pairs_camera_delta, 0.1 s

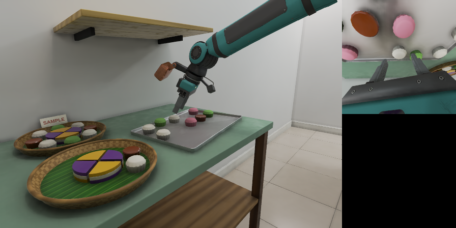R 32 -24 778, -39 84 38, -35 25 -90, 63. Camera 241, -4 -97 -25

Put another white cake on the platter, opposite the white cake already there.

position x=-1 y=+2 z=+0
